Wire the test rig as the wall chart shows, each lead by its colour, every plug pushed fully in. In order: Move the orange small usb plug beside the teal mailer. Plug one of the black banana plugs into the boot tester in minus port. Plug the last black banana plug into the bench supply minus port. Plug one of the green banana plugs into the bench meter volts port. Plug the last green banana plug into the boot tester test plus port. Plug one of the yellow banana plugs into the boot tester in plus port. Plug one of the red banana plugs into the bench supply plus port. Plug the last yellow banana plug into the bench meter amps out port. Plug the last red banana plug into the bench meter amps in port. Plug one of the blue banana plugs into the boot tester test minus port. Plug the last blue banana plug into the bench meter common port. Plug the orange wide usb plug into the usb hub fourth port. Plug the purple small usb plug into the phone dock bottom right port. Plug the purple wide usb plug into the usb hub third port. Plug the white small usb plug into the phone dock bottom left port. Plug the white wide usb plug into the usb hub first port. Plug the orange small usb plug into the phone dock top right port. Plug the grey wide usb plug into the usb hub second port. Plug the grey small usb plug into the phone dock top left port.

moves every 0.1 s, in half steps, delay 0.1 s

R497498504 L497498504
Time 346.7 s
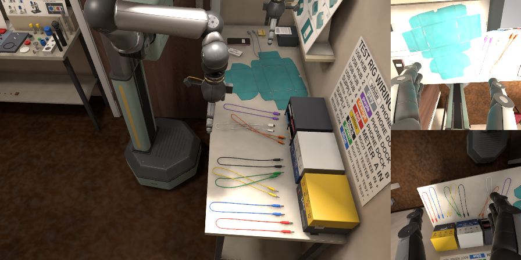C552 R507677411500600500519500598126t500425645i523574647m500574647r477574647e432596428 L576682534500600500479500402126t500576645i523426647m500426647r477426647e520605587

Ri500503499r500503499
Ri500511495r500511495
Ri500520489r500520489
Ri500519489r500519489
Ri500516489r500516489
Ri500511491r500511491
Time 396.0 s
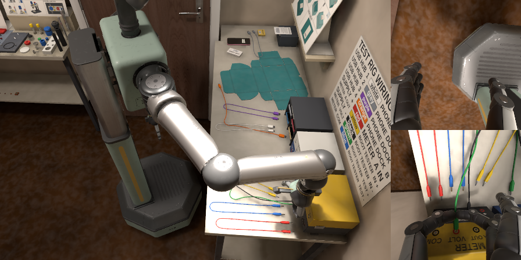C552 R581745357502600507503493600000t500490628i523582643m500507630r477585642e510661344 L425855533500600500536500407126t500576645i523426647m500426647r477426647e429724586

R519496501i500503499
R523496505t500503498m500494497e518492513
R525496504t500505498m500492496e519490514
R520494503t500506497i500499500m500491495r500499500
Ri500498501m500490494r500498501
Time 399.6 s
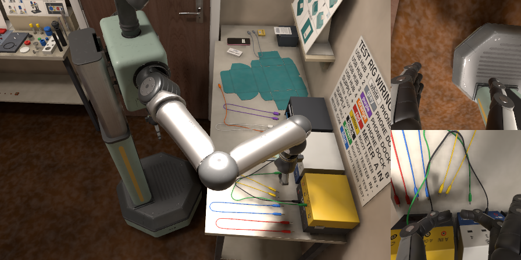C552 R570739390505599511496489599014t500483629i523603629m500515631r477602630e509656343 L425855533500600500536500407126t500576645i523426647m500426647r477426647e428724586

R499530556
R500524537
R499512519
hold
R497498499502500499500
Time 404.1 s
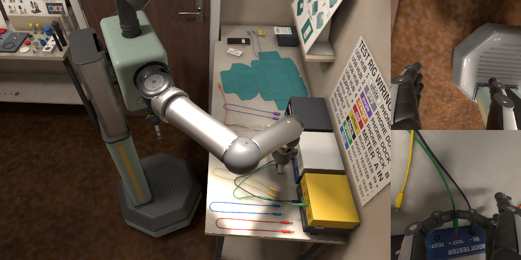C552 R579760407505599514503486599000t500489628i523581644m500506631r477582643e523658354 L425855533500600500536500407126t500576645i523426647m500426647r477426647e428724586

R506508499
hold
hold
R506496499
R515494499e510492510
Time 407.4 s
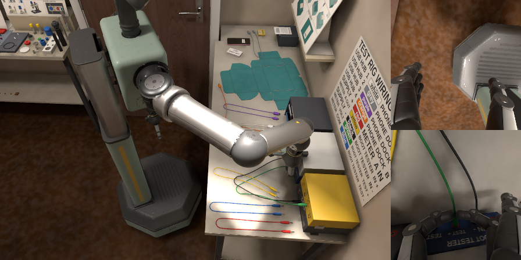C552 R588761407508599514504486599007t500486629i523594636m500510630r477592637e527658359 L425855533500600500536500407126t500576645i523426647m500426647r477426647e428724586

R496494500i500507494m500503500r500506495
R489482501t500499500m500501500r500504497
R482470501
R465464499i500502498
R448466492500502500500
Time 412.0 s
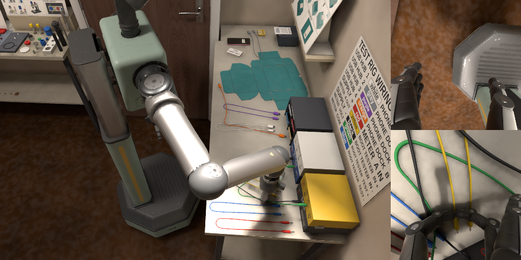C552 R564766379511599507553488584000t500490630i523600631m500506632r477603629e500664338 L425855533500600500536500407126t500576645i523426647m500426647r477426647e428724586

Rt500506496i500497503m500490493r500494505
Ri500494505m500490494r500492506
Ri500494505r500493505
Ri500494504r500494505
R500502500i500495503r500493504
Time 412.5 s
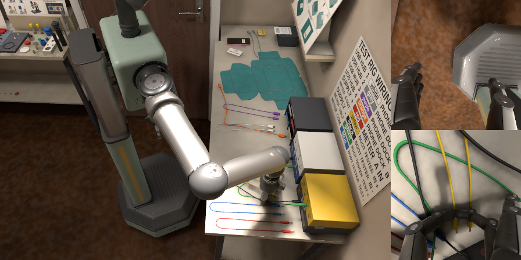C552 R564766379511599507553488584000t500490629i523592638m500505631r477594636e500664338 L425855533500600500536500407126t500576645i523426647m500426647r477426647e428724586

Ri500496503r500493504
Ri500494504r500496503
Ri500495503
Ri500499501
Ri500499501
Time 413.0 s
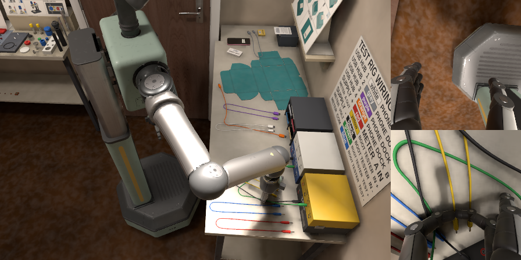C552 R564766379511599507553488584000t500490629i523587641m500505631r477588641e500664338 L425855533500600500536500407126t500576645i523426647m500426647r477426647e428724586

Rt500505498i500499500m500492496r500502499
R500500500i500502499m500491495
R498490501t500506497m500490494
R496478500t500505497m500492495
R496472502t500504498i500504497m500493496r500503498
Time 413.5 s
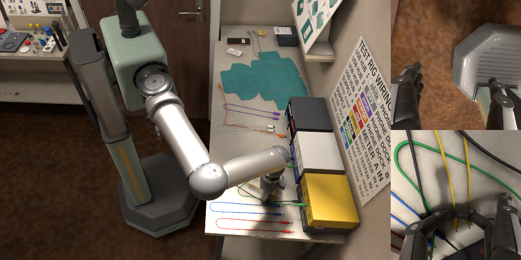C552 R564764379511599507553488584000t500490629i523588641m500505632r477588640e500664338 L425855533500600500536500407126t500576645i523426647m500426647r477426647e428724586

R495472503i500504497
R495482503t500503499i500505497m500494497r500504497
Ri500506496
Rt500503498r500503498
hold
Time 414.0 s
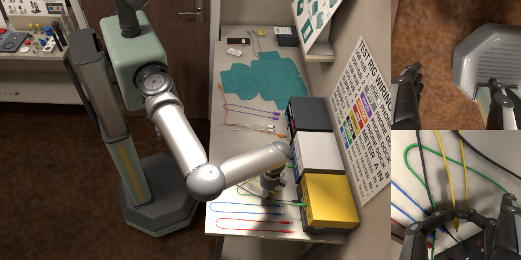C552 R564761379511599507553488584000t500490629i523593637m500505632r477591639e499663338 L425855533500600500536500407126t500576645i523426647m500426647r477426647e428724586

R497494499m500494496
R498476501t500504498m500493496r500501499
R500460509500498500500i500499501r500499500
R505464534500490500500r500499501
R510478563500480500500r500496502
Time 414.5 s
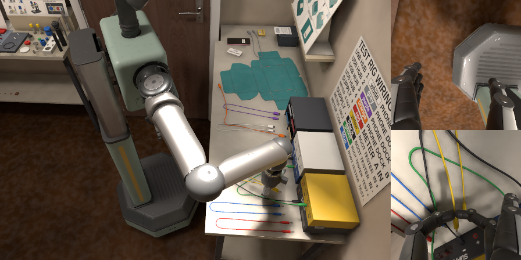C552 R565755382511599508551488585000t500490629i523593637m500505632r477592638e499663338 L425855533500600500536500407126t500576645i523426647m500426647r477426647e428724586

R516490587500474500500i500499501r500495503
R518496600501470502500r500497502
R518498604503468501500r500496502e575478550 Le498500501
R518498604502468499500e575476557
R520496603502468499500e572480561
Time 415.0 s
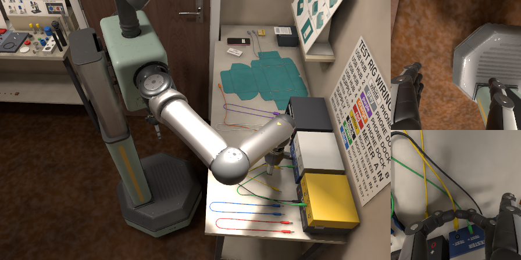C552 R570754409508599511525487596000t500490629i523591639m500505632r477585641e518658350 L425855533500600500536500407126t500576645i523426647m500426647r477426647e428724586

R518498600502468499500r500498501e566486562
R516500575502474499500r500498501e550490554
R514506550502482499500
R520516528502490499500r500498501
R528524517
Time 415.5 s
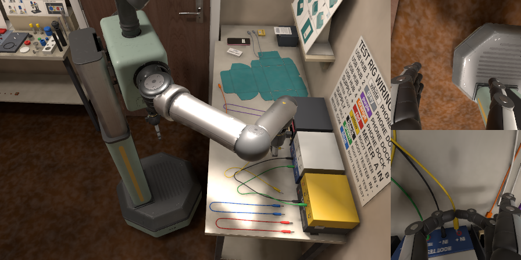C552 R576756427506599513504487599000t500490629i523591639m500505632r477583643e531656363 L425855533500600500536500407126t500576645i523426647m500426647r477426647e428724586

R529530507
R526528502
R515516499
hold
hold
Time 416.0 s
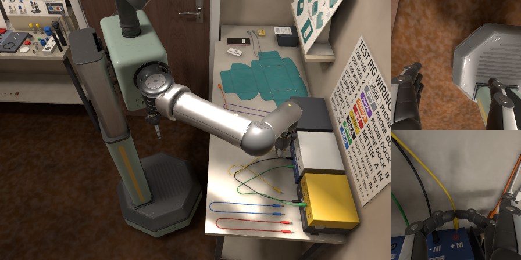C552 R581762428505599514504486599000t500490629i523591639m500505632r477582643e534658368 L425855533500600500536500407126t500576645i523426647m500426647r477426647e428724586

hold
hold
R505492497
R512488493
R513494495
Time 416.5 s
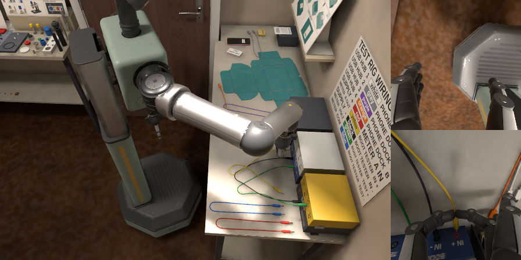C552 R583760428506599514504486599000t500490630i523591639m500505632r477582643e534658368 L425855533500600500536500407126t500576645i523426647m500426647r477426647e428724586

R511502499
R510504501
R510502501
R512500500499500498500
R515496503500500496500t500505497i500499500m500492495r500499501
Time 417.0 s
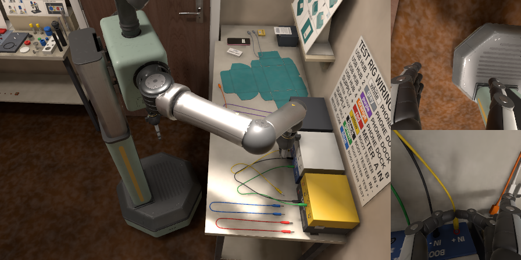C552 R585762427506599513504486599000t500490630i523591639m500505632r477582643e536658370 L425855533500600500536500407126t500576645i523426647m500426647r477426647e428724586

R519494501m500491494r500498501
R520496498t500504498i500501499m500493496r500501500
R524496498i500506496r500504498
R527494499i500508494r500506497
R521496497i500508494r500506496
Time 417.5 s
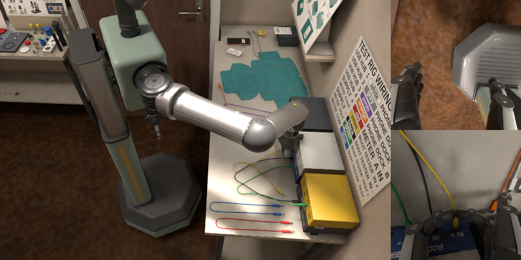C552 R588761428506599513503486599000t500490630i523590639m500506632r477585642e537658371 L425855533500600500536500407126t500576645i523426647m500426647r477426647e428724586

Rr500505497
R518496499t500504497i500505496r500504497
Rt500505497m500492495r500502499
Ri500504497m500491494r500499500
R511496499t500506496i500503498m500490494r500497502
R506496499i500504497
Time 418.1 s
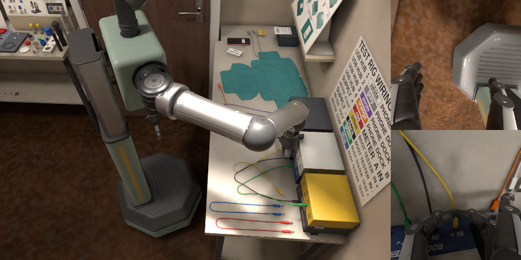C552 R589761428506599513503487599000t500490630i523591638m500506632r477589639e537658371 L425855533500600500536500407126t500576645i523426647m500426647r477426647e428724586

R502496499t500503497i500504497m500494496r500502499
R500496500t500498498i500507494m500503498r500510493
R498496501t500494500m500508499r500513491
R497494499t500494500m500509500r500511491
R495496498t500495500m500507500
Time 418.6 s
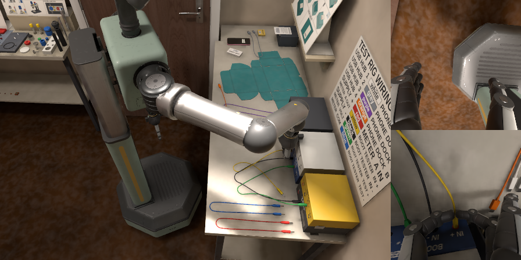C552 R589761428507599514504486599006t500486629i523595636m500510630r477598633e536658370 L425855533500600500536500407126t500576645i523426647m500426647r477426647e428724586

R493496499t500496500r500503497
R491482500m500501500
R487462501t500498500e493482492
R482442501t500501500e490472485
R477426499t500501500e485470481
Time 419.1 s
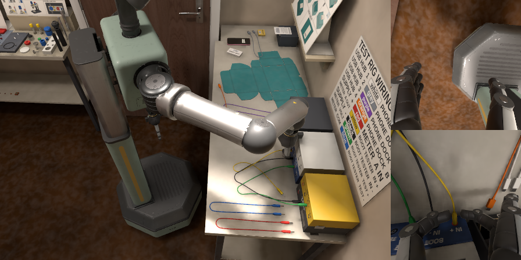C552 R586755428507599513504486599015t500482629i523595636m500515631r477602629e534655367 L425855533500600500536500407126t500576645i523426647m500426647r477426647e428723586

R472416483
R468418463
R471444434
R472476408498502501500
R475494397
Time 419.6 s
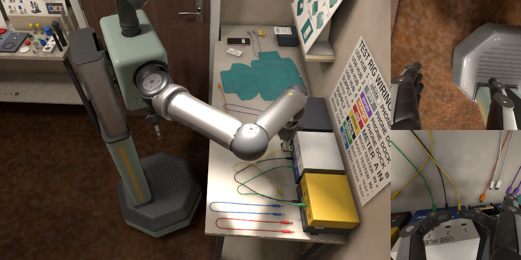C552 R579737417508599514504486599014t500483629i523595636m500515631r477602629e522652354 L425855533500600500536500407126t500576645i523426647m500426647r477426647e428723586

R476498394
R475498393499500503500
R476498402
R483498436498502501500
R492498473
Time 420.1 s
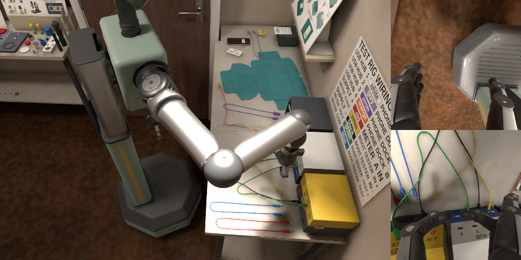C552 R573737389507599514505486599014t500483629i523595636m500515631r477602629e506658342 L425855533500600500536500407126t500576645i523426647m500426647r477426647e428723586

R496498489
R495498491
R494496489
R496496489
R495498487
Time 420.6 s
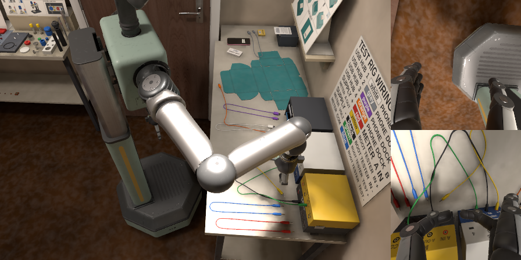C552 R572737385507599513505487599014t500483629i523595636m500515631r477602629e505659341 L425855533500600500536500407126t500576645i523426647m500426647r477426647e428723586

R493498488
R494498489
R496498489
R496498489
R494498489
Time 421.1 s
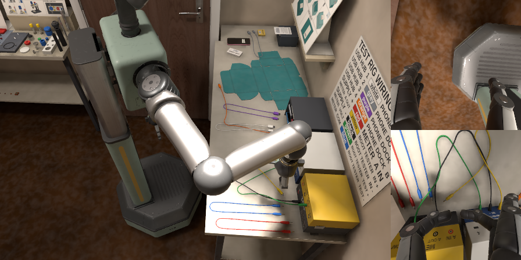C552 R571737381507599513505487599014t500483629i523595636m500515631r477602629e503659339 L425855533500600500536500407126t500576645i523426647m500426647r477426647e428723586

R494498489
R494500489
R495500491
R496498489
R492496468
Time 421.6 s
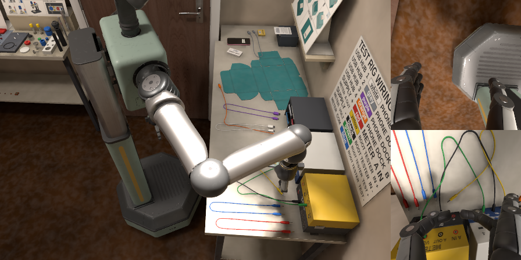C552 R570737378507599513505487599014t500483629i523595636m500515631r477602629e501660338 L425855533500600500536500407126t500576645i523426647m500426647r477426647e428723586

R483496432498502501500e467498486 Le501500502
R476498406e458490482 Le502500504
R471498381
R471492377
R477492412e469480490 Le501500502
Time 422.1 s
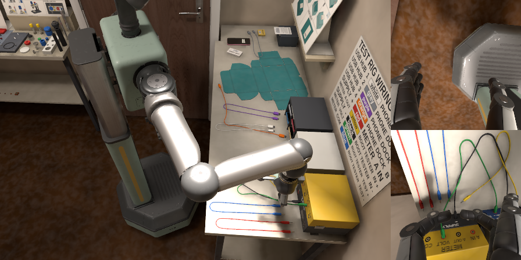C552 R566737358506599512507488599014t500483629i523595636m500515631r477602629e490659334 L425855533500600500536500407126t500576645i523426647m500426647r477426647e428724586

R489496458e487484498
R495500487
hold
R498498501
hold
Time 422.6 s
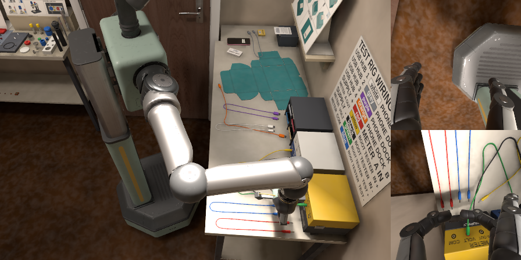C552 R564737349506599512506488599014t500483629i523595636m500515631r477602629e488657334 L425855533500600500536500407126t500576645i523426647m500426647r477426647e428724586

R496506500
R496524502
R498546501498502501500
R496570497
R496580497
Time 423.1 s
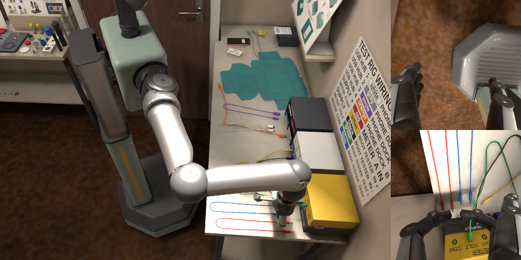C552 R564745349506599511507488599014t500483629i523595636m500515631r477602629e490657334 L425855533500600500536500407126t500576645i523426647m500426647r477426647e428724586

R496574497
R496560497
R496546500
R498534501
R503528501
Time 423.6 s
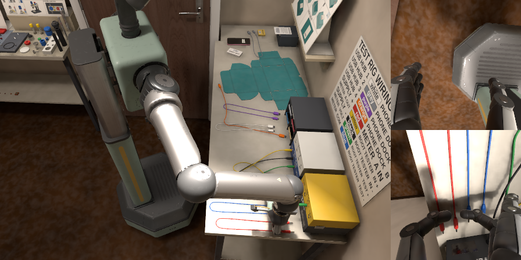C552 R564763348506599511507489599014t500483629i523595636m500515631r477602629e494660335 L425855533500600500536500407126t500576645i523426647m500426647r477426647e428724586

R509520500
R516508500
R521502500i500505496
R525502500i500505495
R521502500t500499501
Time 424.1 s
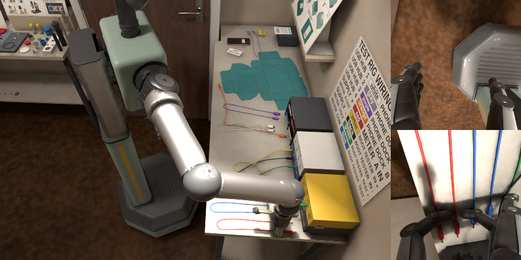C552 R568766348506599511507489599013t500484628i523597634m500515631r477602629e498662337 L425855533500600500536500407126t500576645i523426647m500426647r477426647e428724586

Ri500504496
Rt500500501i500505495m500499500
Rt500504501m500495500
R503502501
R503502501t500504501m500495500
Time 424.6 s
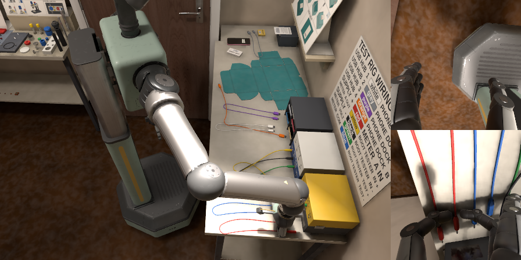C552 R570766348506599511507489599009t500486628i523598634m500513630r477602629e499663338 L425855533500600500536500407126t500576645i523426647m500426647r477426647e428724586

Rt500504500m500495500
hold
Rt500504501m500496501
Rm500496501
Rt500499500m500499500
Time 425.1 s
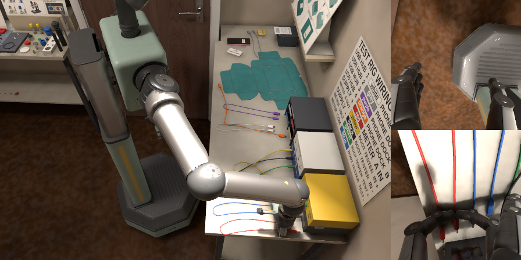C552 R570766348506599511507488599000t500490629i523598633m500507631r477602629e499663338 L425855533500600500536500407126t500576645i523426647m500426647r477426647e428724586

Rt500502498i500504497m500495497r500498502
Rt500503498i500501499m500494497r500496503
Ri500499501r500495504
Ri500497503r500495504
Ri500496503r500496503
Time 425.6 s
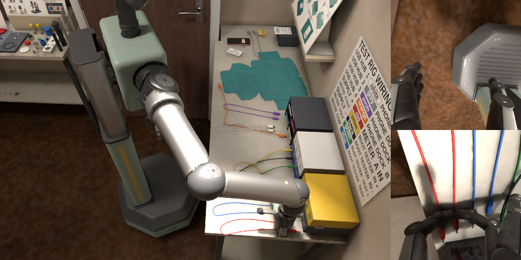C552 R570766348506599511507488599000t500490629i523599633m500506630r477598632e499663338 L425855533500600500536500407126t500576645i523426647m500426647r477426647e428724586

Rr500496503
Ri500497502r500496503
Ri500496502r500496503
R500502500i500496503r500496503
R498492501i500495503m500495497r500496503
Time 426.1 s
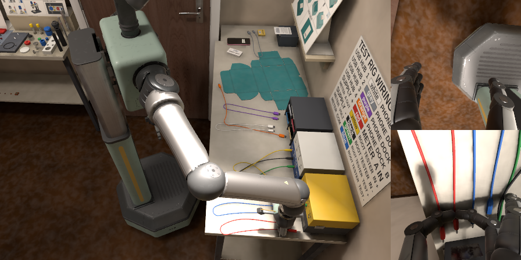C552 R570766348506599511507488599000t500490629i523592637m500506630r477592637e499663338 L425855533500600500536500407126t500576645i523426647m500426647r477426647e428724586

R496480502
R496472500
R496470500
R496478502
hold
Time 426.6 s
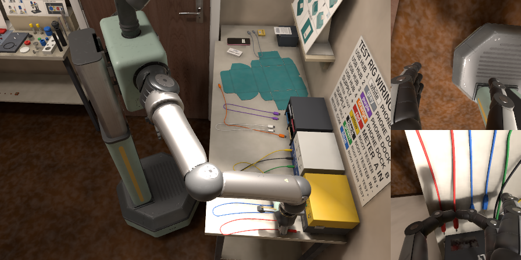C552 R570761348506599511507489599000t500490629i523588639m500506631r477589640e497662337 L425855533500600500536500407126t500576645i523426647m500426647r477426647e428724586

R498496501
hold
R498494501
R496480500i500501500
R496462500
